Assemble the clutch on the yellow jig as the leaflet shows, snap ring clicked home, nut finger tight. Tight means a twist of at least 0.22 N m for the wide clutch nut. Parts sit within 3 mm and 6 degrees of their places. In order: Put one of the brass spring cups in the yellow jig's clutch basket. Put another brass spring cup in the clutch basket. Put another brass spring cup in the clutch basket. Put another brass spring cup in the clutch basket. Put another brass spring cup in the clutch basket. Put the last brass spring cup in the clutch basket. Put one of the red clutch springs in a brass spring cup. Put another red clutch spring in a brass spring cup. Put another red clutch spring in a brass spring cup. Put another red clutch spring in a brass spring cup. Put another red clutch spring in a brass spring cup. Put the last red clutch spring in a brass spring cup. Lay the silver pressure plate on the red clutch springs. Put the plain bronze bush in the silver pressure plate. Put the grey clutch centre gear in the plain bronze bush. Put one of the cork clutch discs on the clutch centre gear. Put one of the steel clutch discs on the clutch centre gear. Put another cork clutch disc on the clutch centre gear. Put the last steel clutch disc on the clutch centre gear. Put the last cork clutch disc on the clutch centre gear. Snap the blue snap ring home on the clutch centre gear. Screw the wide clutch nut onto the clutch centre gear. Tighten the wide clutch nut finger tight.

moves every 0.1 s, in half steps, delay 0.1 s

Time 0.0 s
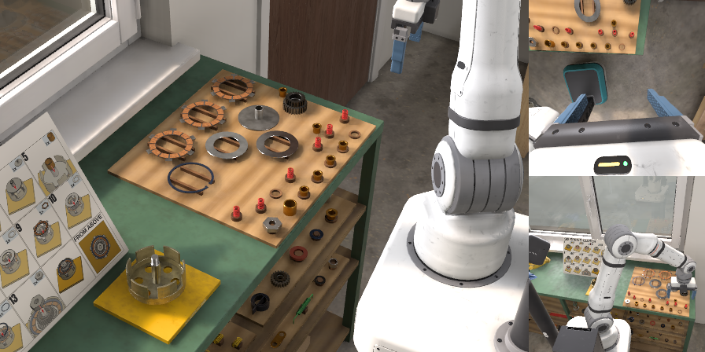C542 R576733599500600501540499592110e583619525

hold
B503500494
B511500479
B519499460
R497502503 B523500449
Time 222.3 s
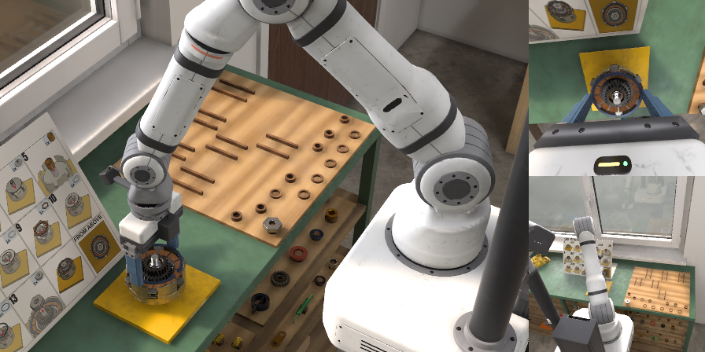C542 R463777501499600500551501586092e510639498

hold
R500500500
R500502500
R500506500
hold
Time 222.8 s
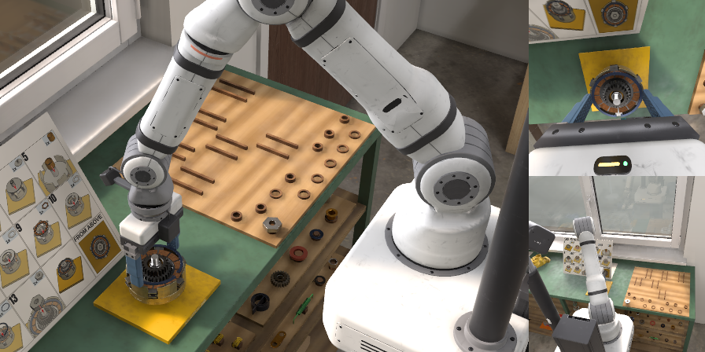C542 R463778501499600500551501586092e510639498

hold
R503502500500498500500
hold
R500500500
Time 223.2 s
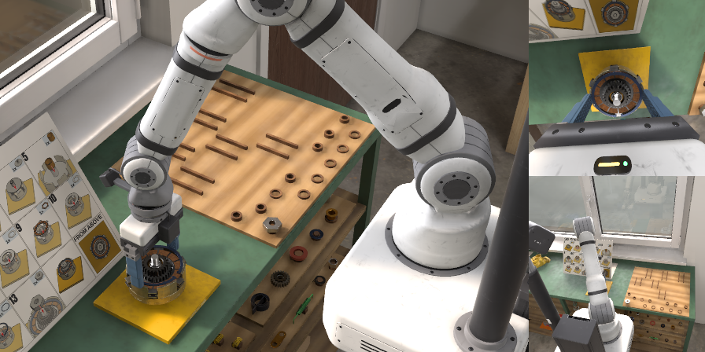C542 R463778501499600500551500586092e510639498

R500500500
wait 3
R500500500500500500514
R500500500500500500512
hold
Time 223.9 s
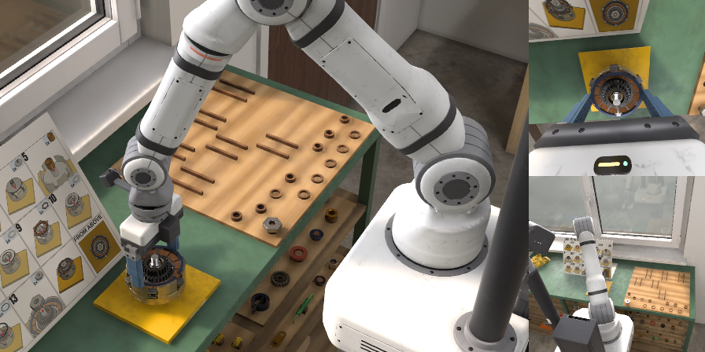C542 R463778501499600500550500586092e510639498

hold
hold
hold
R500498500500500500464
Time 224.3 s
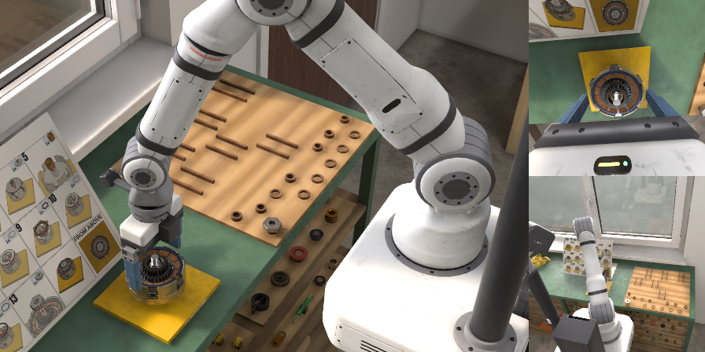C542 R463778501499600500550500586104e510639498

R500496500
hold
hold
R500506500
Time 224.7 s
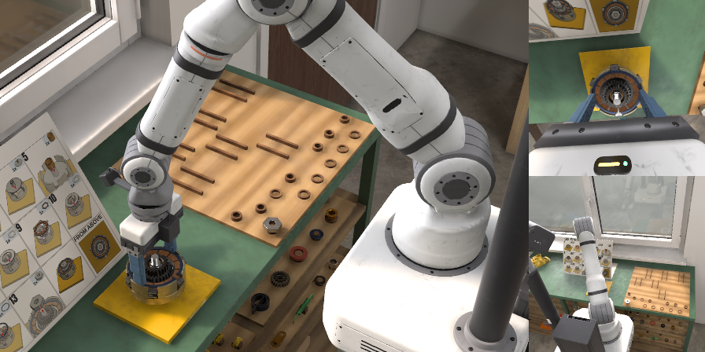C542 R463777501499600500550501586074e510639498

R500510500
R500510500
R500508500
R500508500
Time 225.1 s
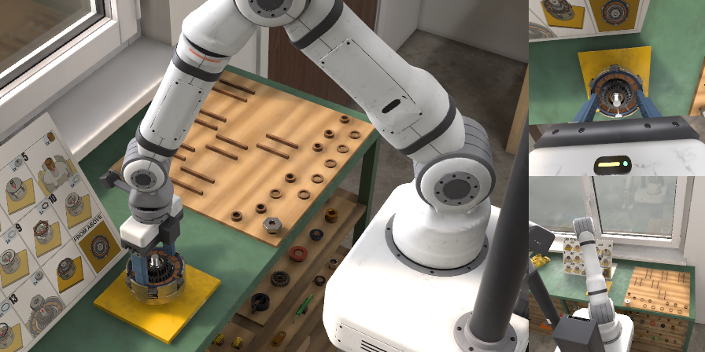C542 R463779501499600500550500586068e509640498

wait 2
R500486500
R499462502
R507442507500494500500
R518438513500486500477
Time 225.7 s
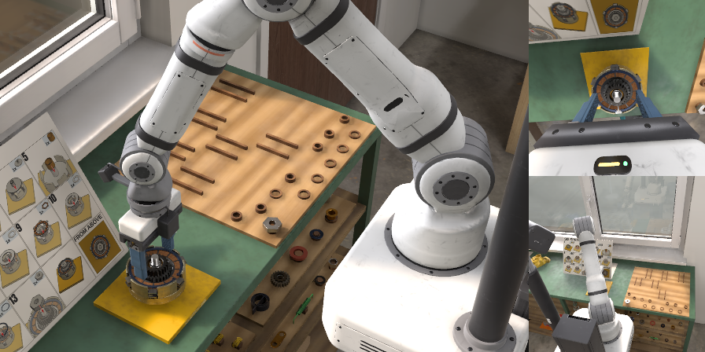C542 R463775501499600500550500586068e512638498

R528462522500476500500
R538490529500466500500
R542504534500462500500
R542506534500462500500
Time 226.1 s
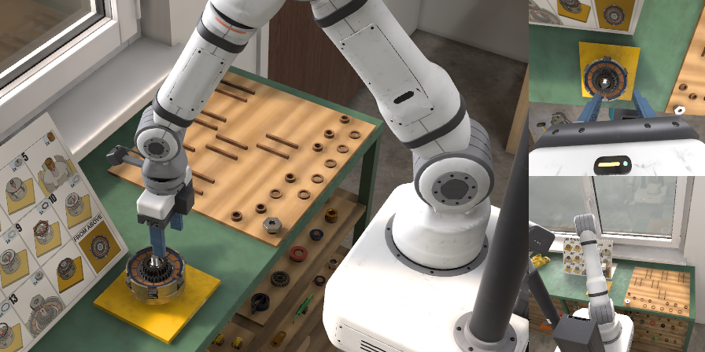C542 R468767506499600500535500594057e520631500

R544506535501462498500
R545506534501462498500
R543506533500462500500
R542506534500462500500
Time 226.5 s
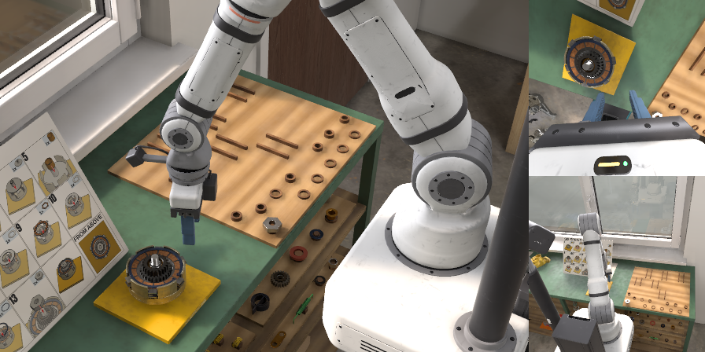C542 R479769514499600500504500600045e523629504

R544508535500462500500
R545510534500460500500
R544510535500460500500
R544510535501462498500
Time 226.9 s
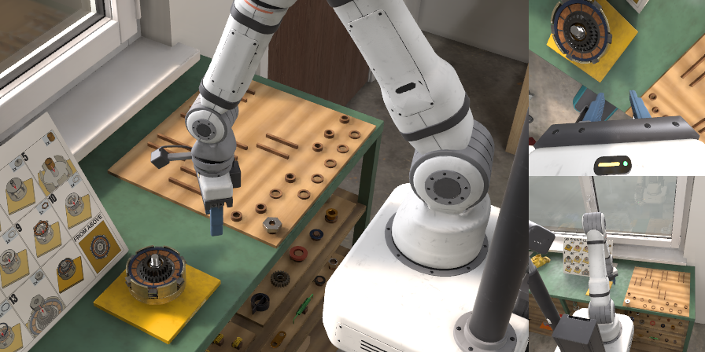C542 R488771521499600500475500597045e526628509

R544510535501462498500
R543510533500462500500
R543510533502462501500
R543512533502462501500
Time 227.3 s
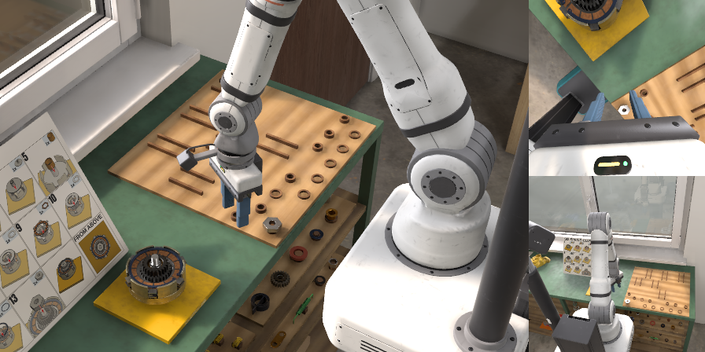C542 R497773528499600500449500586045e528628515

R542512534500462500500
R544512535500462500500
R544510535500460500500
R542514531500462500500
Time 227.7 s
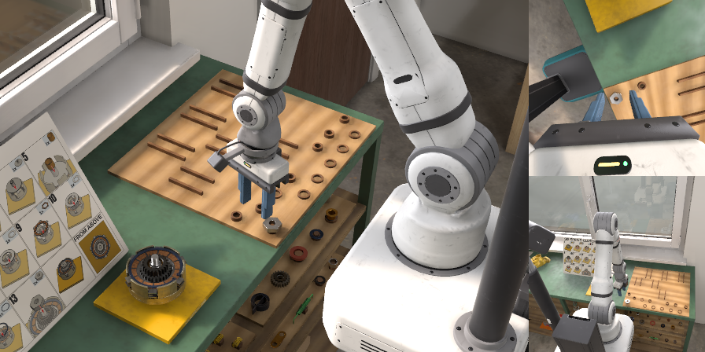C542 R506776536498600500427499568045e530628521

R535524527501470498500
R525534520501478498500
R513538509500488500500
R505534503
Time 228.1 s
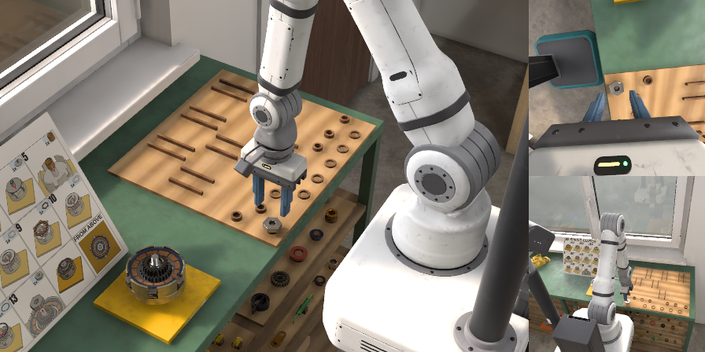C542 R513781541499600500414499552045e530631529

R502520501
hold
R500500500
hold
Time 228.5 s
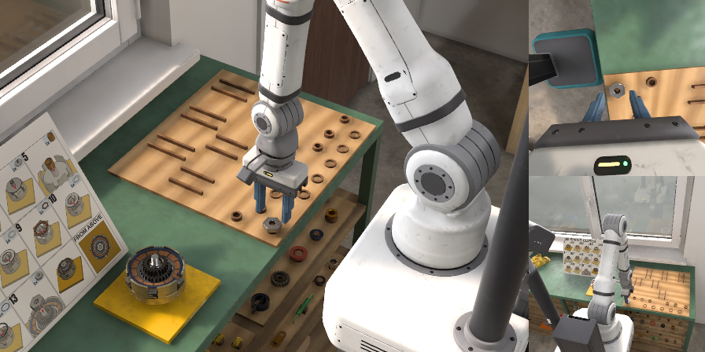C542 R513785541499600500414499551045e527635532

hold
R500512500
R500522500
R498524499
R498520499
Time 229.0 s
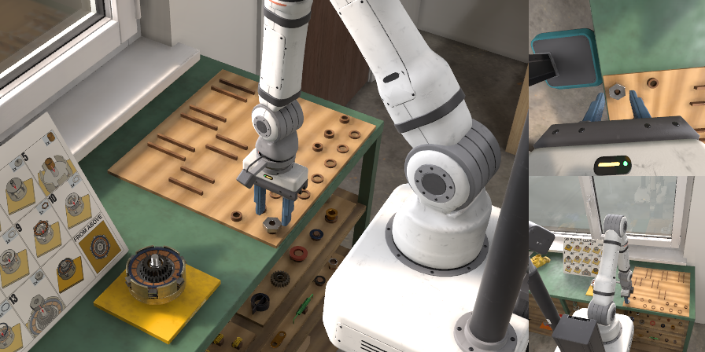C542 R513787541499600500414499551045e525637533

R501518498
R502514501500500500500
R502508501
hold
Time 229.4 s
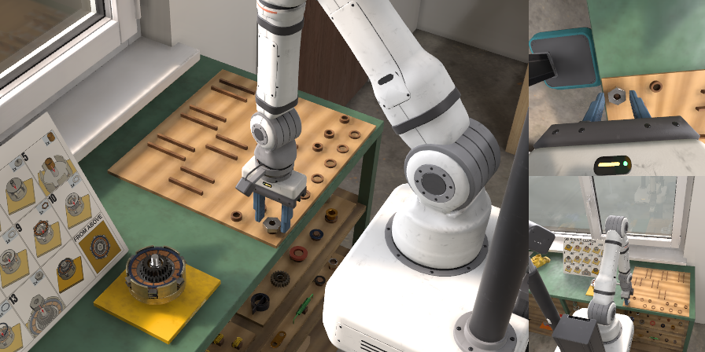C542 R513791541500600500414500551045e521641535

R500500500
R500500500500500500478
hold
hold
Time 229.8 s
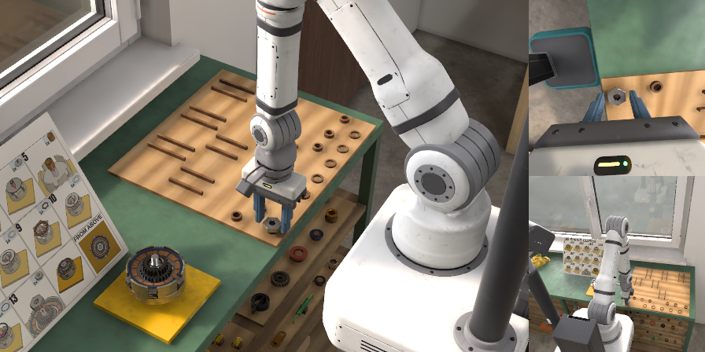C542 R513792541500600500414500551042e521641535

hold
hold
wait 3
R498480499
R495460497499498502500
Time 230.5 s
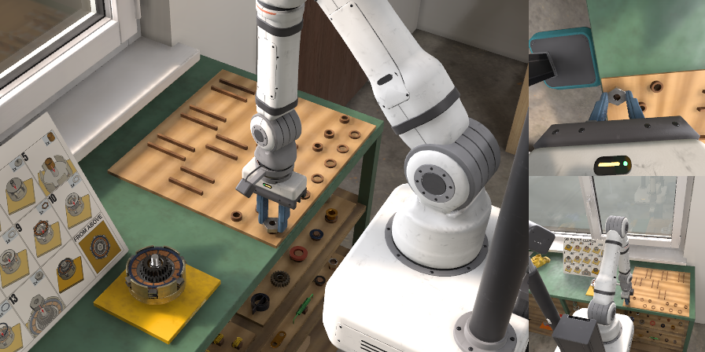C542 R513792541500600500414500551031e521641535

R481450485500488500500
R466452472500478500500
R451462461500470500500
R445470457500464500500
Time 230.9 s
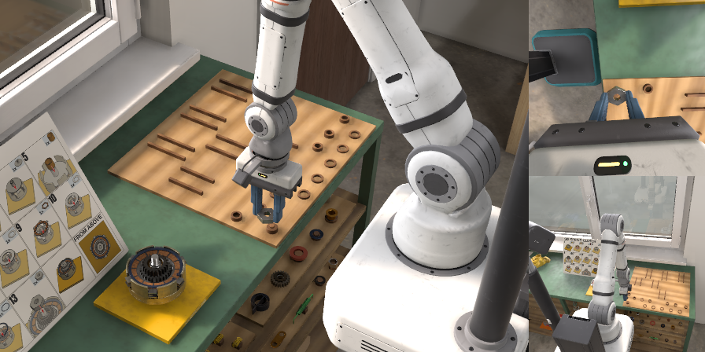C542 R511784539499600500411499546031e526633527

R443474456500462500500
R442474454499464502500
R443474456499464502500
R443474456500464500500
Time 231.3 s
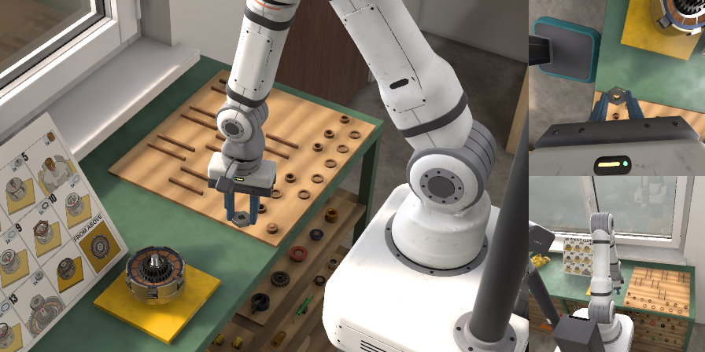C542 R497777529499600500402499519031e525630517

R442474454500464500500
R442474454499464502500
R443476456499462502500
R443478456500462500500
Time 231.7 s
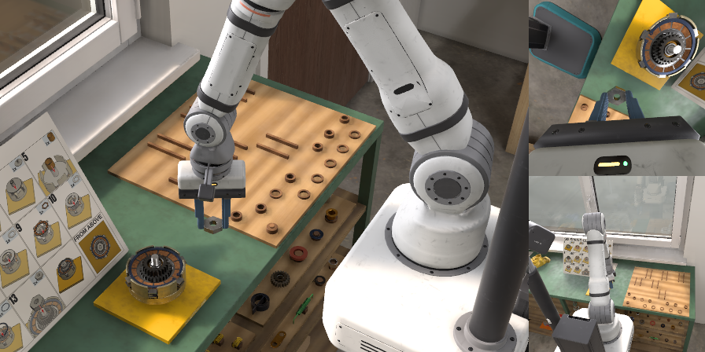C542 R485771519499600500400499492031e524629508

R443478456500464500500
R443478456499464502500
R443480456499464502500
R445484457500466500500
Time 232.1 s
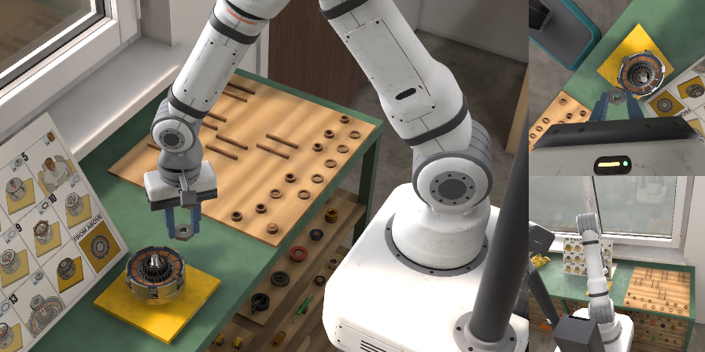C542 R473766509499600500406499465031e522629502

R455502464500472500500
R469520474500480500500
R484530489499490502500
R495528497
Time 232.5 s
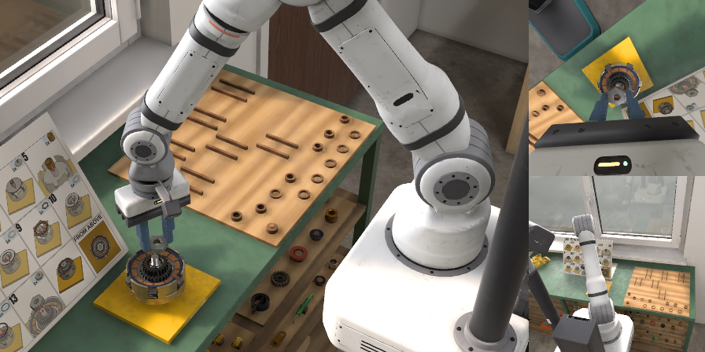C542 R463766502499600500416500446031e518633498

R500516500
R502506501500500500500
R500500500
hold
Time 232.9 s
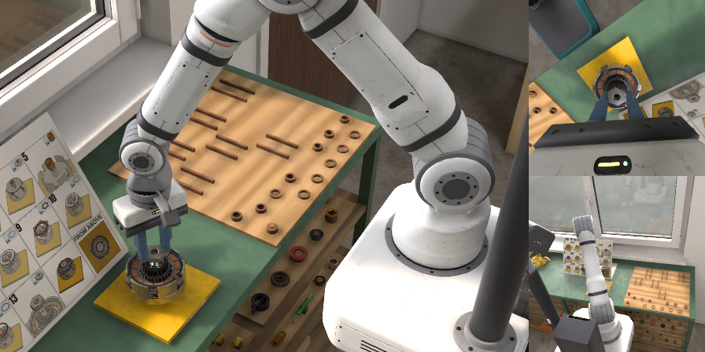C542 R463771501499600500417499445031e515635498

R500500500
R500506500
R500514500
R500516500
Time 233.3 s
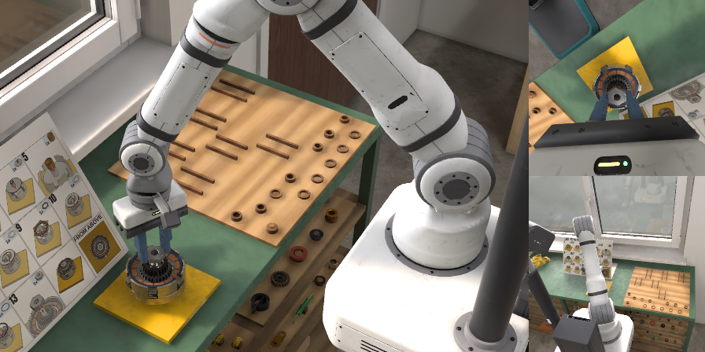C542 R463771501499600500417499445031e514635498

R501516498
hold
R501506498
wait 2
R501506498500542500500
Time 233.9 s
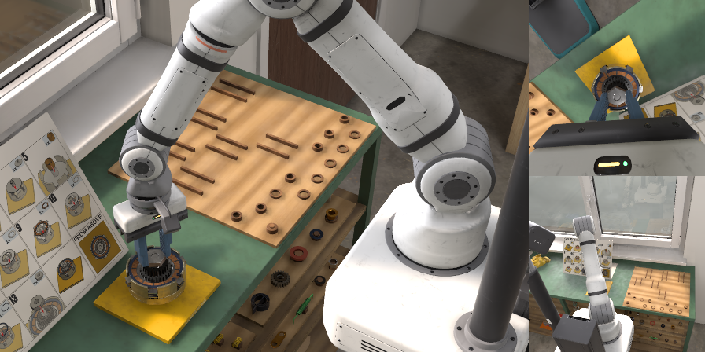C542 R463773501499600500417499445031e513637498

R501506498500586500500
R501506498500606500500
R501506498500608500500
R501506498500606500500
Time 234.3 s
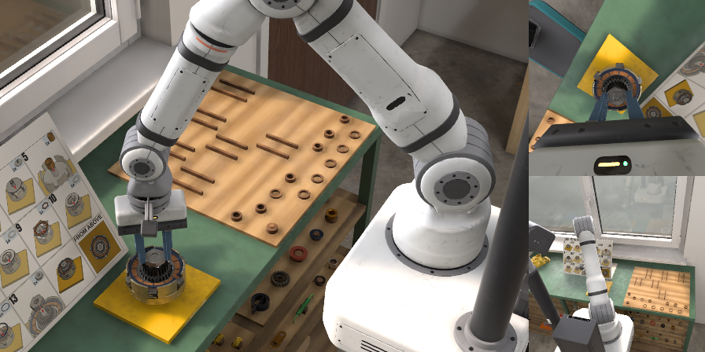C542 R463773501499600500400499491031e513637498

R501506498500606500500
R501506498500608500500
R501506498500608500500
R501506498500606500500
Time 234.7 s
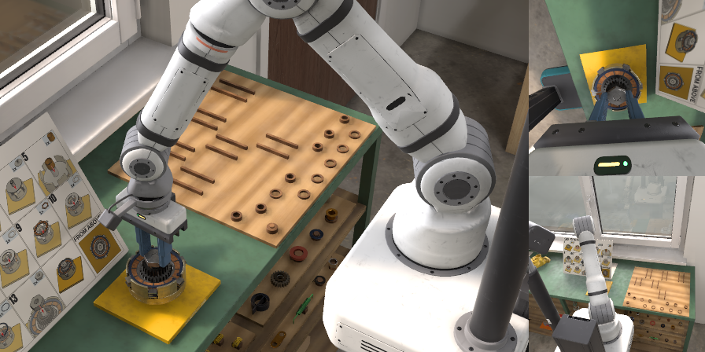C542 R463773501499600500423499563031e513637498

R501506498500606500500
R501506498500608500500
R498506499500608500500
R498506499500608500500
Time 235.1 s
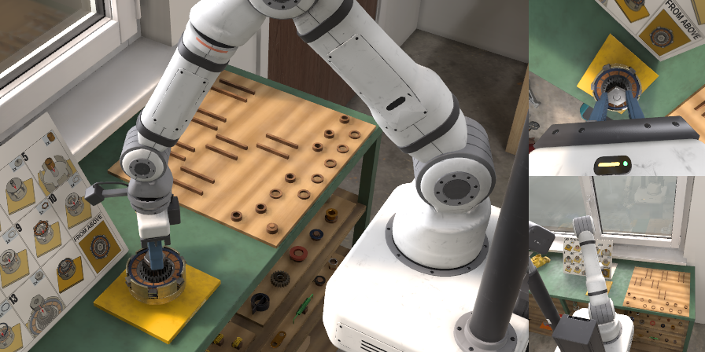C542 R463773501499600500489500599031e513637498

R498506499500606500500
R498506499500606500500
R500506500500608500500
R500506500500608500500
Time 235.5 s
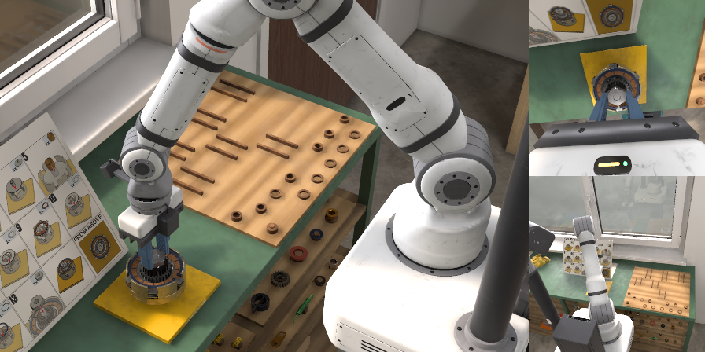C542 R463774501499600500562500578031e512637498

R500506500500608500500
R500506500500608500500
R500506500500606500500
R500506500500606500500
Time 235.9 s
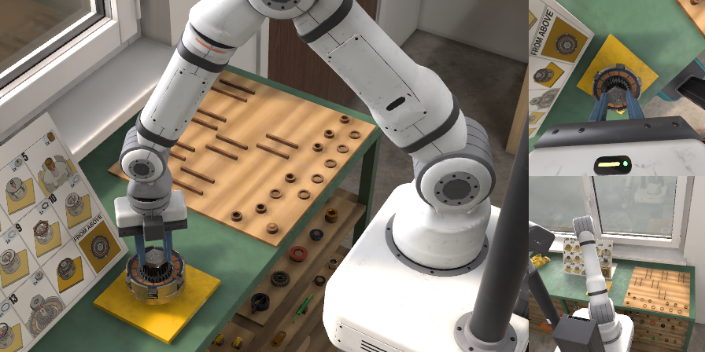C542 R463774501499600500598501521031e512637498

R500506500500608500500
R500506500500608500500
R500506500500608500500
R500506500500606500500
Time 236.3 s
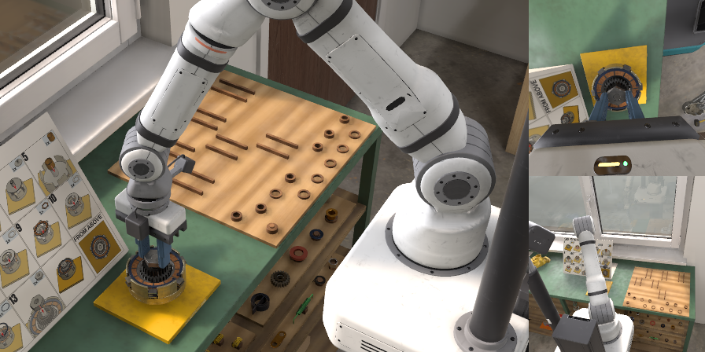C542 R463774501499600500584501446031e512637498

R500506500500600500500
R502506501500564500500
R500506500500526500500
hold
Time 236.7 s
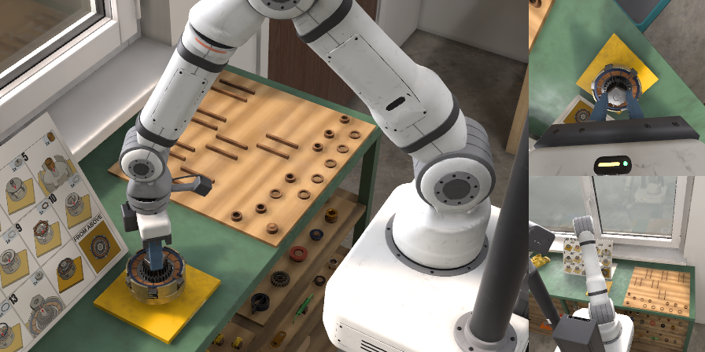C542 R462774501499600500526500403031e512637498

hold
R500500500
hold
hold
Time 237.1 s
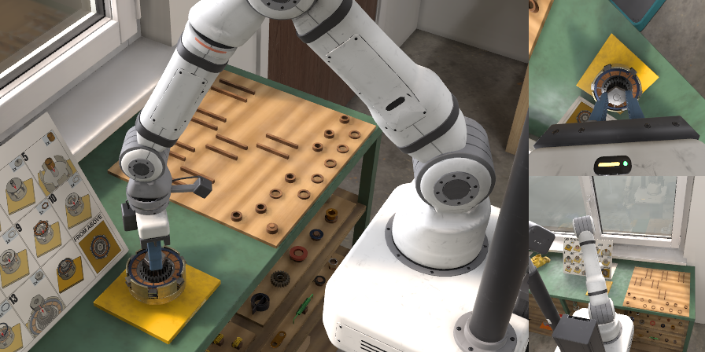C542 R462774501499600500523500403031e512637498

hold
R500500500500500500514
R500500500500500500512
hold
hold
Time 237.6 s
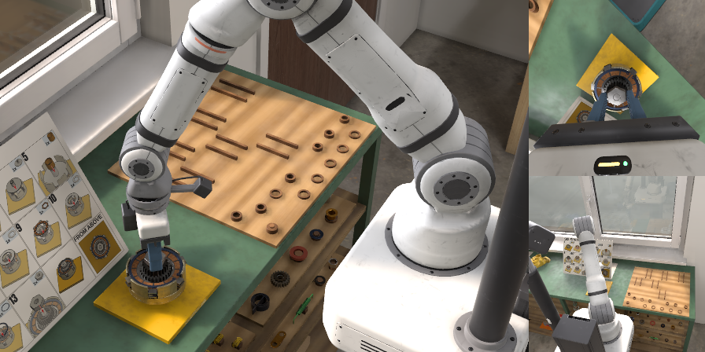C542 R462774501499600500523500403035e512637498

R500500500500496500500
R500502500500464500500
R501504498500420500500
R503504500500396500500
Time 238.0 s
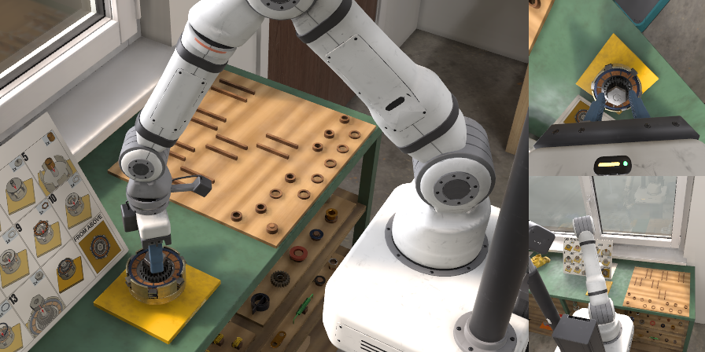C542 R462774501499600500533500406043e512637498

R503502500500390500500
R500500500500390500500
R500498500500388500500
R500498500500388500500
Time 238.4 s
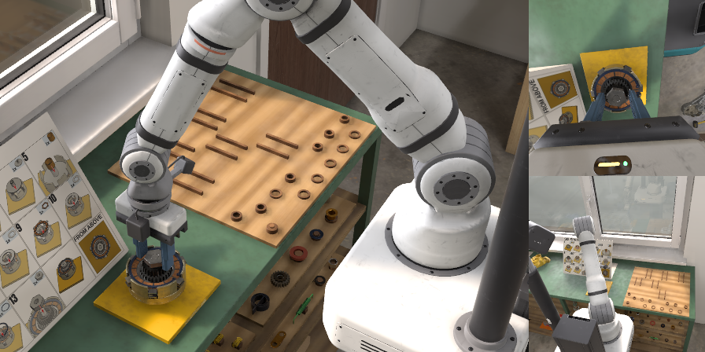C542 R463774501499600500585501448043e512637498

R502500501500390500500
R500500500500390500500
R500500500500390500500
R500498500500388500500
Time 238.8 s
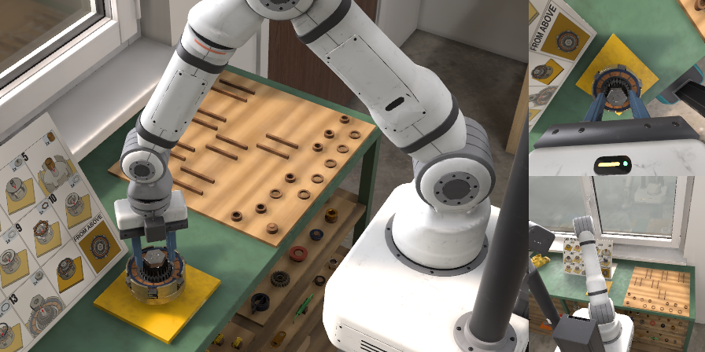C542 R463774501499600500593501536043e512637498

R502498501500388500500
R502500501500390500500
R502500501500390500500
R500500500500390500500
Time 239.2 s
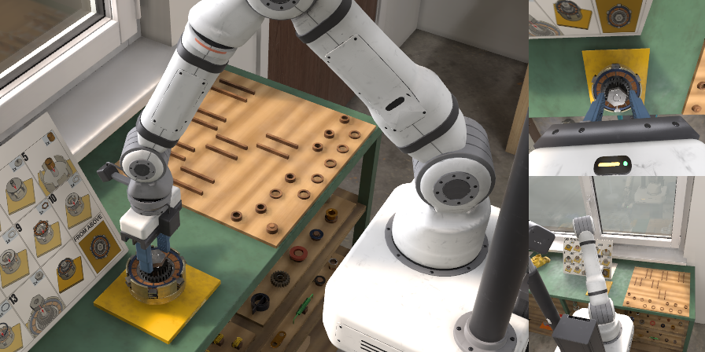C542 R463774501499600500537501593043e512637498

R500498500500388500500
R500500500502388501500
R500500500502390501500
R500500500500390500500
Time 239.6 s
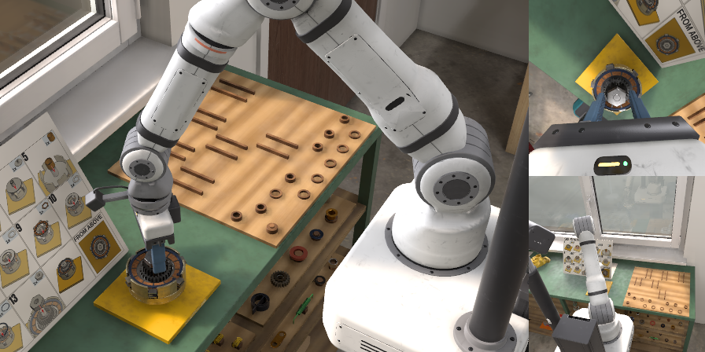C542 R463774501499600500457499590043e512637498

R500498500500390500500
R499498502500390500500
R500500500500388500500
R500500500500388500500
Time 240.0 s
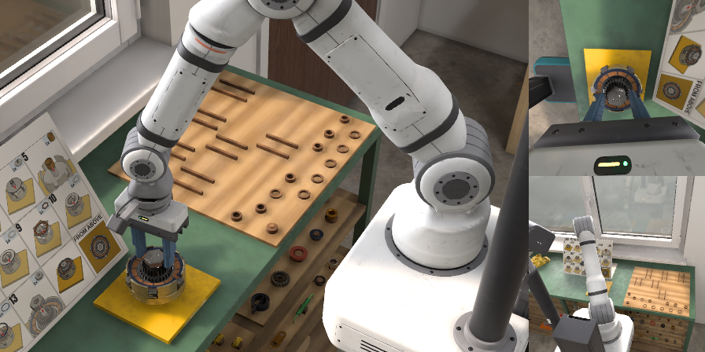C542 R463774501499600500405499531043e512637498

R500500500500390500500
R500498500500406500500
R500500500500428500500
R498500499500448500500
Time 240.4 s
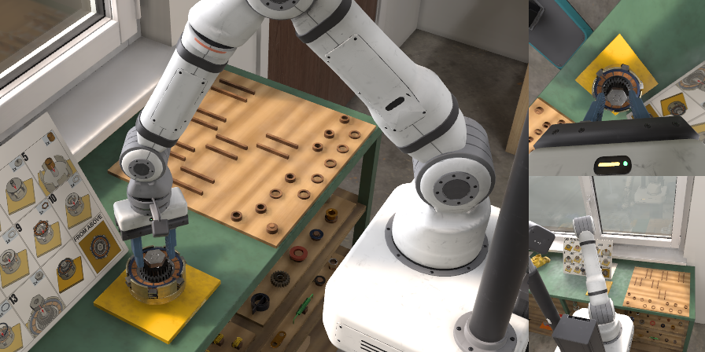C542 R463774501499600500410499456043e512637498

R498500499500462500500
R500500500500478500500
hold
hold
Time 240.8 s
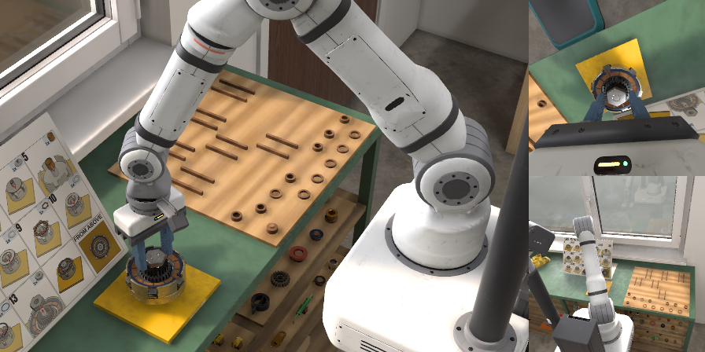C542 R462774501499600500427499432043e512637498

hold
R500498500500502500480
hold
hold
hold
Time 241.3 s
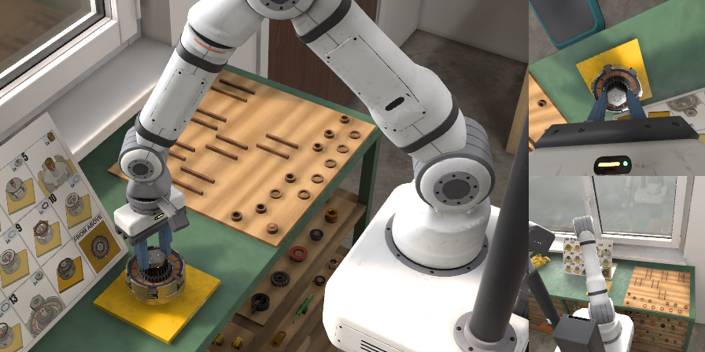C542 R463774501499600500427499431032e512637498

hold
hold
R500500500500516500500
R500500500500558500500
R500500500500592500500
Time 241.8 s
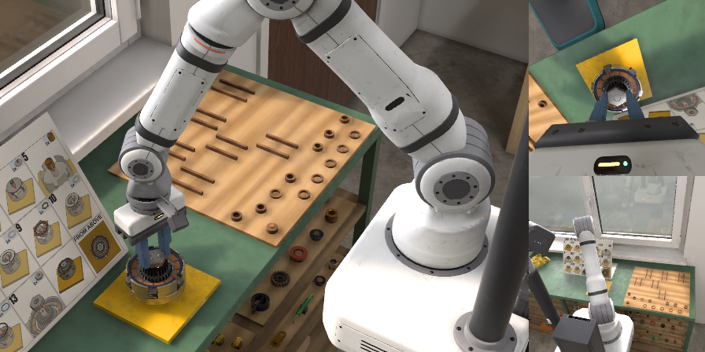C542 R463774501499600500424499435031e512637498

R500500500500606500500
R500500500500610500500
R500500500500610500500
R500500500500610500500
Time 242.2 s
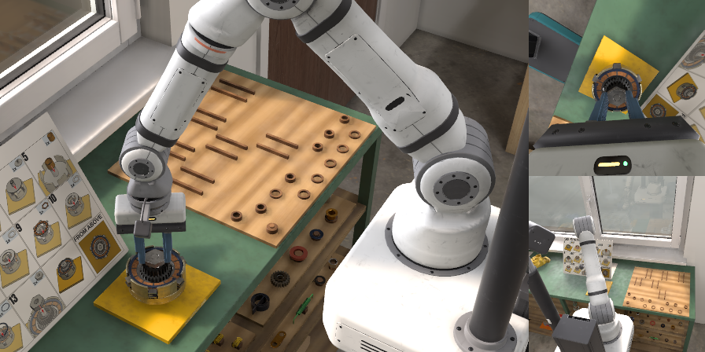C542 R463774501499600500400499502031e512637498

R501500498500610500500
R501500498500610500500
R501500498500610500500
R501500498500610500500
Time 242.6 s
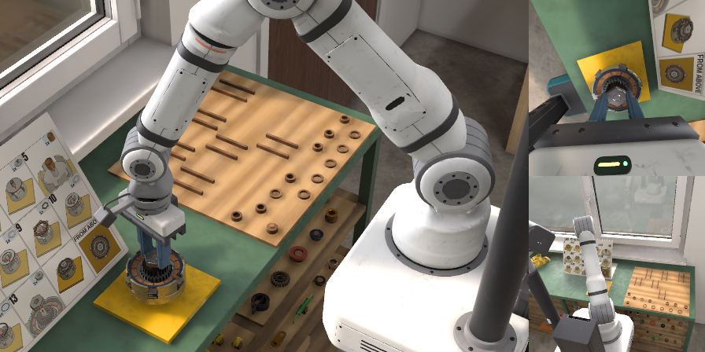C542 R463774501499600500433499574031e512637498

R500500500500610500500
R500500500500608500500
R500500500500608500500
R500500500500610500500
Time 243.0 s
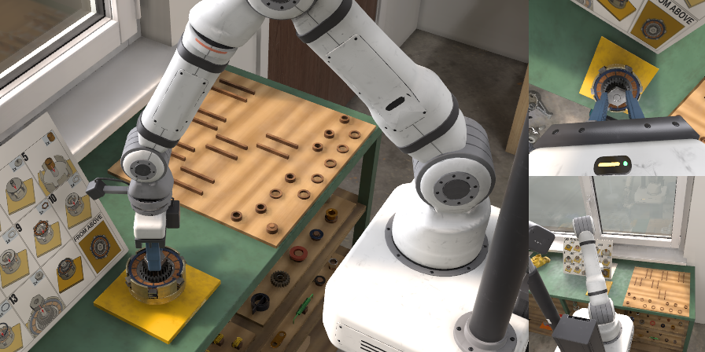C542 R463774501499600500507500600031e512637498

R500500500500610500500
R500500500500610500500
R500500500500610500500
R500500500500610500500
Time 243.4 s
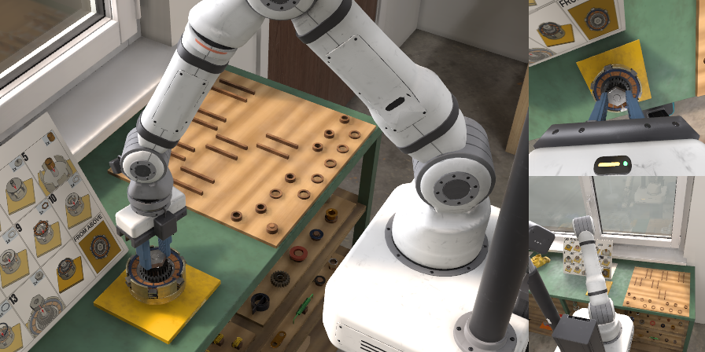C542 R463774501499600500577501564031e512637498

R500500500500610500500
R500500500500610500500
R500500500500610500500
R500500500500610500500
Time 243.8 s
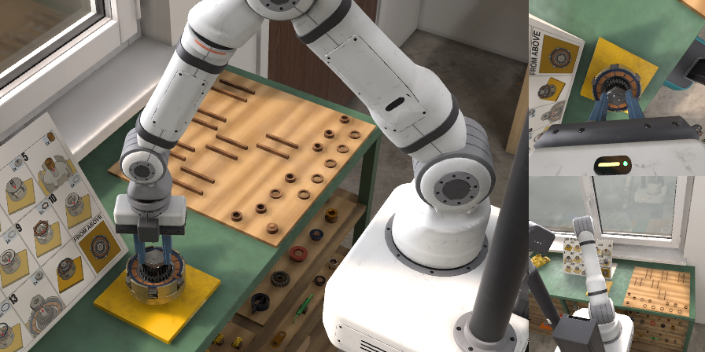C542 R463774501499600500599501489031e512637498

R500500500500610500500
R500500500500610500500
R500500500500608500500
R500500500500592500500
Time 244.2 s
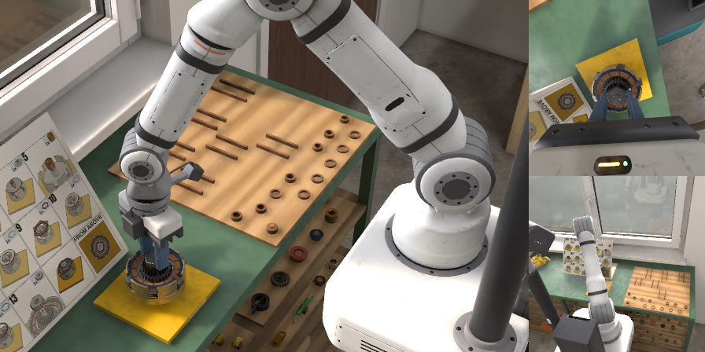C542 R463774501499600500560501420031e512637498

R500500500500552500500
hold
hold
R500500500500500500514
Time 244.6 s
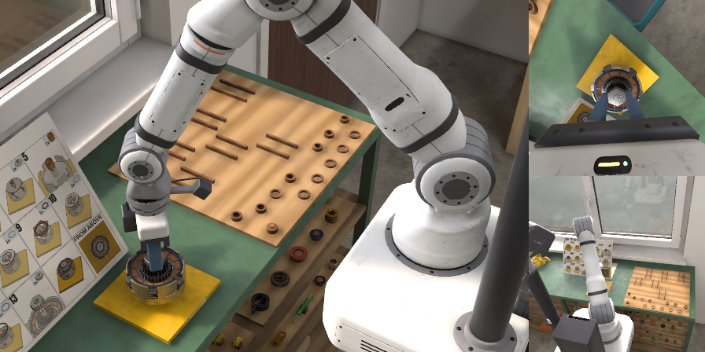C542 R463774501500600500522500402031e512637498

R500500500500500500512
hold
hold
R500500500500498500500
